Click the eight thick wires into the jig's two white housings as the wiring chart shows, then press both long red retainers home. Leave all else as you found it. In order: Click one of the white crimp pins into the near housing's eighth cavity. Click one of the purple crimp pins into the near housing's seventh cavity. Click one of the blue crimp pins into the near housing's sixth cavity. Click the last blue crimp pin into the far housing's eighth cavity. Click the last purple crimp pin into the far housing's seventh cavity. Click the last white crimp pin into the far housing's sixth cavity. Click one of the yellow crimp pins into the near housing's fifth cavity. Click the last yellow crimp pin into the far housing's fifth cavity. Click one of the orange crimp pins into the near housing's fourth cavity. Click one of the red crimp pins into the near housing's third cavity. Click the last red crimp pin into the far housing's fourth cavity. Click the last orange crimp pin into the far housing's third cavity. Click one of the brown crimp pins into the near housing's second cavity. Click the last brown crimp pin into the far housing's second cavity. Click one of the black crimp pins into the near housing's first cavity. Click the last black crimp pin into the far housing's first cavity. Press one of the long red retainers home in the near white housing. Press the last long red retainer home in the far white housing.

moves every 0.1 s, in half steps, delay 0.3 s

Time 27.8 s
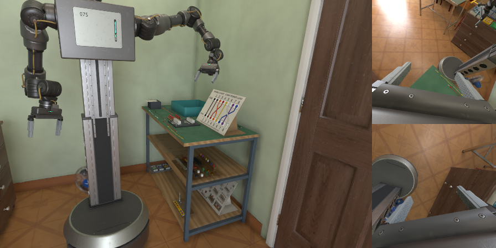C517 R348593480489598481459478411110e300547539 L530532593465571439413500550110e504432650

R500500500 L499500502 B500500580
B500500582
B500500584
R500500500 L500498500 B500500584
B500500584
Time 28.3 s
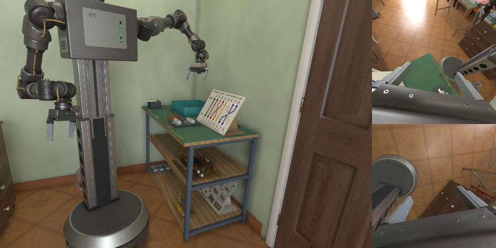C517 R372593474494598479485478404110e310547518 L516532632483571431403500524110e475432681

B500500583
B500500580
B500500577
B500500572
B500500567
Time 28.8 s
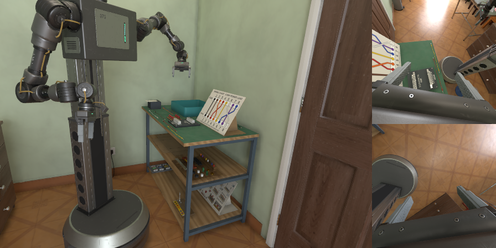C517 R399593476501598478515478404110e327547499 L489532671505571429400500494110e435432705

B500500562
L501500498 B500500555
B500500548
B500500540
R500500497 L501500498 B500500531
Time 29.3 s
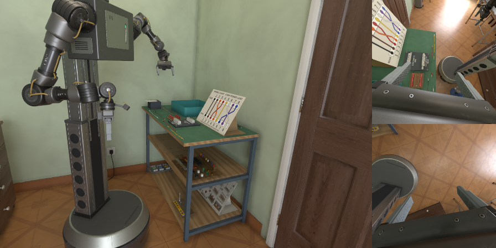C517 R420593484506598479538478410110e344547489 L458532695522571433405500469110e399432714

L502500497 B500500522
B500500513
R498500499 L504500498
hold
hold
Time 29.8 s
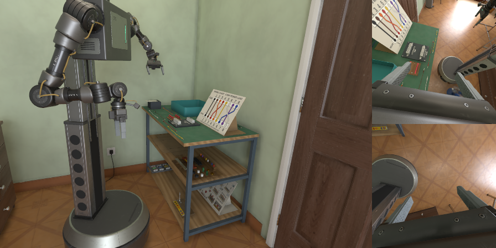C517 R430593490509598480549478416110e352547485 L442532703530571436409500458110e383432715

hold
hold
R500504500 L500504500
R500512500e500512500 L500512500e500512500
R500522500e499524502 L501522498e498524499
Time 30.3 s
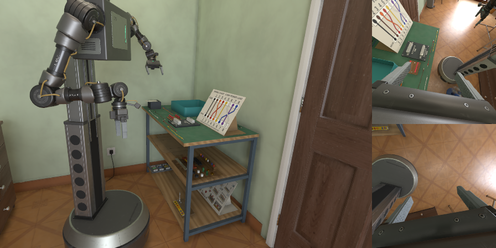C517 R430593490509598480549478416110e351546485 L442532703530571436410500457110e383433715

R500534500e499538504 L500532500e498534499
R500542500e500542500 L500542500e500542500
R500552500e502544494 L500552500e503550502
R500554500e503542490 L500554500e503550502
R500550500e503544492 L497550500e502546501
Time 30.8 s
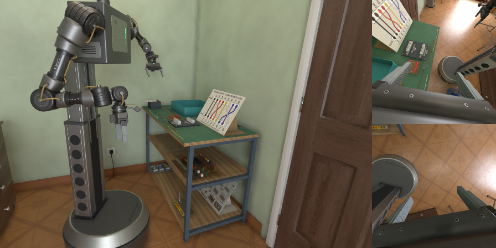C517 R430600490509598480549478416110e351553485 L442539703530571436410500457110e384439715

R500544500e500544500 L498544499e500544500
R500544500e499544502 L498542499e500544500
R500542500e499544502 L500542500e498544499
R500544500e500544500 L500544500e500544500
R500542500e499544502 L500542500e500542500
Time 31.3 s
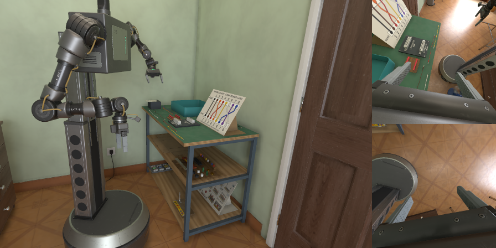C517 R430612490509598480549478416110e352564484 L442551703530571436410500457110e384451716

R500544500e500544500 L500544500e500544500
R500546500e500544500 L500544500e500544500
R500544500e500544500 L501542498e500544500
R500542500e500544500 L500542500e500542500
R500542500e499544502 L500544500e500544500
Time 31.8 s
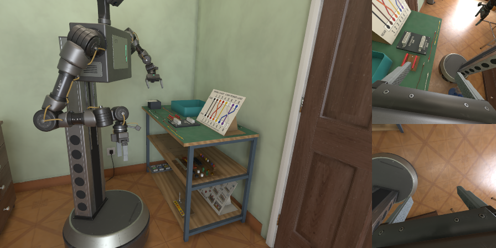C517 R430623490509598480549478416110e352575484 L442563703530571436410500457110e384462716

R498544499e499544502 L500544500e500544500
R498544499e500544500 L501544498e500544500
R500544500e500544500 L500542500e500544500
R500544500e500544500 L500542500e500544500
R500544500e499544502 L500542500e498544499
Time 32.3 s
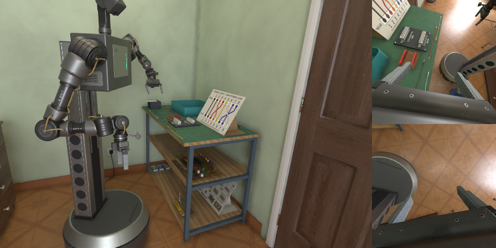C517 R430634490509598480549478416110e352586484 L442574703530571436410500457110e384473716

R500540500e499544504 L500540500e498542499
R500534500e499544509 L500534500e497538498
R500524500e497536510 L500524500e497528498
R500512500e498522506 L498512499
L498504499
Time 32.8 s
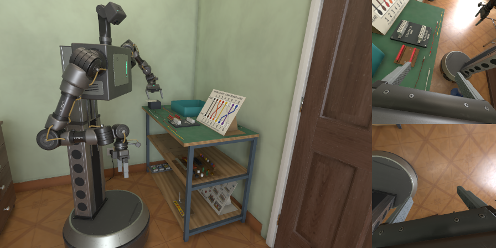C517 R430644490509598480549478416110e351597485 L442584703530571436410500457110e384484715

hold
R501502498
hold
hold
L502526501500500500475
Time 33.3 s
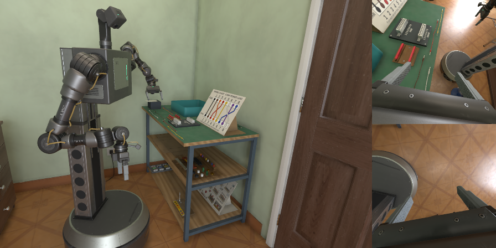C517 R430646490509598480549478416110e351600485 L442585703530571436410500457110e383486715

L503554502500500500460
L506584502500502500460
L508600503500502500460
L508600499500502500460
L507586497500502500460
L505562493500500500461
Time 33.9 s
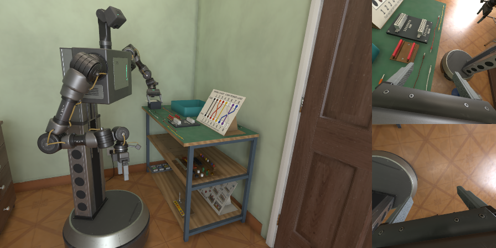C517 R430646490509598480549478416110e351600485 L442597704530571436409500458083e390496719

L504542491
L503522492
hold
hold
hold
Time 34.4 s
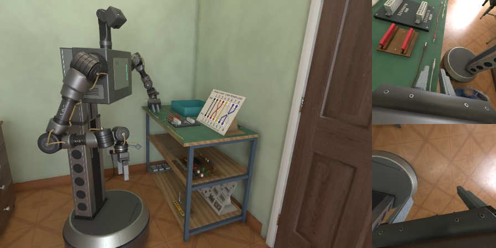C517 R430646490509598480549478416110e351600485 L444615702529570435409500459023e398507721

L505512486502502501492
L511522471
L513524465502502501500
L510516473
L506508485
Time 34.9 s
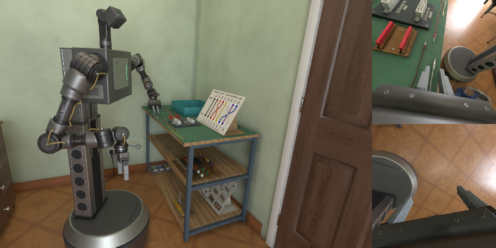C517 R430646490509598480549478416110e351600485 L445617700529571435409500459015e399508721

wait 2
L500500500
hold
L500502500
L500506500
L500510500
L500510500
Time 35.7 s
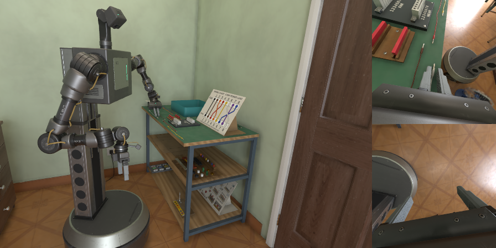C517 R430646490509598480549478416110e351600485 L447620696528571436408500460015e401510721

L500510500
L500510500
L500510500
L500500500
hold
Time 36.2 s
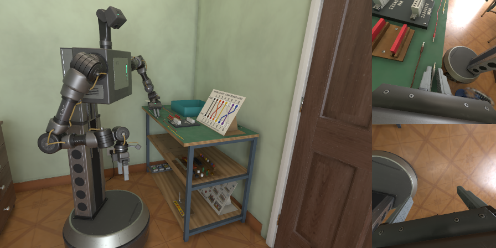C517 R430646490509598480549478416110e351600485 L447622696528571436408500460015e402511721

hold
hold
hold
hold
hold
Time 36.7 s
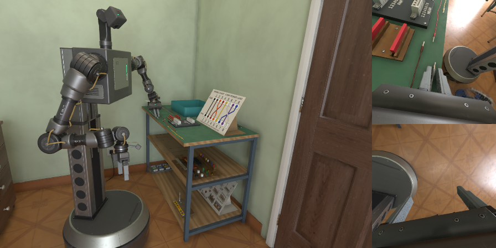C517 R430646490509598480549478416110e351600485 L447622696528571436408500460015e402511721

L500502500500500500486
hold
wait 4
L498488499
L500470500
L504450508501500498500
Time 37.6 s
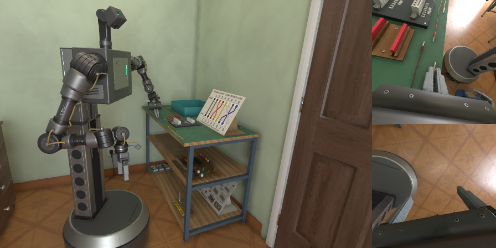C517 R430646490509598480549478416110e351600485 L447622696528571436409500460005e402511721

L506436516502502497500
L508420520503502495500
L507408522502502494500
L505398523499500494500
L504392525496500495500e458444483
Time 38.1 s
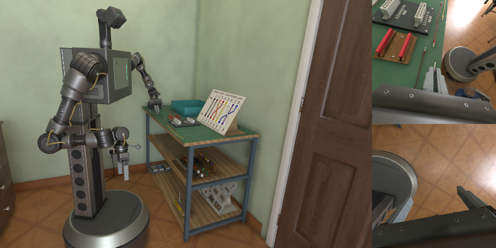C517 R430646490509598480549478416110e351600485 L448609699529572437408502460005e395502720

L504392522495498494500e455448480
L504396522492496494500e458454480
L507402515488492496500e464464482
L513410506486488500500e463476483
L523416492481478506500
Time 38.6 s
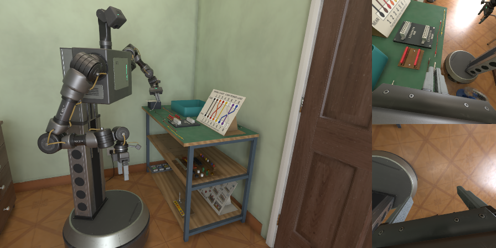C517 R430646490509598480549478416110e351600485 L449583705534569436409506459005e384488716

L532422479475470514500
L543432467468464521500
L555444458463460525500
L569454444457454533500
L579462431451448544500
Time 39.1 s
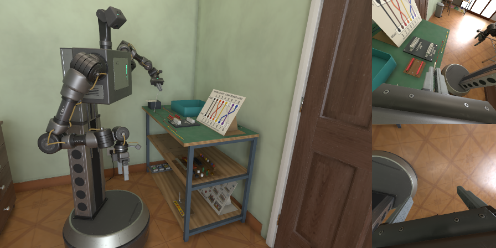C517 R430646490509598480549478416110e351600485 L455562702542560432420489441005e375486713

L586472421447446551500
L590482419444446551500
L593496414443448553500
L593506414442450554500
L595512411442450557500
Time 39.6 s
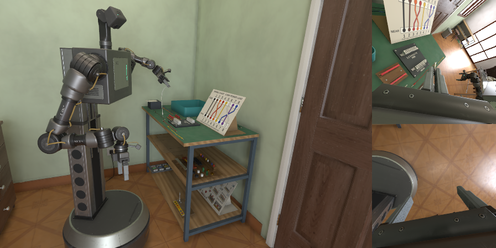C517 R430646490509598480549478416110e351600486 L475553685552549430464438430005e375500716

L595512411444452558500
L592514408445454559500
L592514406449456562500
L589514399461458568500
L591514393473460576500
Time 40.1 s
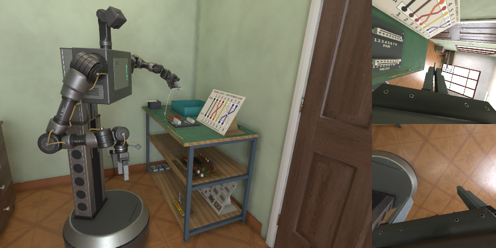C517 R430646490509598480549478416110e351600485 L498555662559542431527409467005e395511721

L590512390482460580500e687516469
L593510390489458581500e705498442
L594508392496454578500
L589514399504452574500
L577530410510456566500
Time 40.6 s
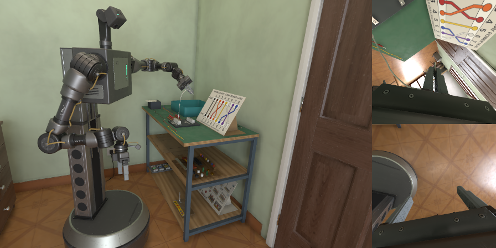C517 R430646490509598480549478416110e351600485 L521559636549562439582443507005e436515715

L562548426517462556500
L541546456516466543500
L523536477514468535500
L510536497513478526500e541482443
L501544506515488523500e532478452
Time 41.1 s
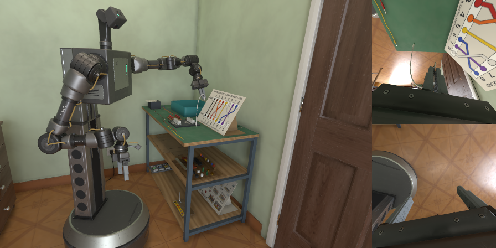C517 R430646489509598480549478416110e351600486 L539566615527587459592489537005e476509686

L490542517519498518500e520472465
L479532527520504514500e509474480
L475514531511504508500e496470499
L476504530505502503500e486476517
L484500518e489482512
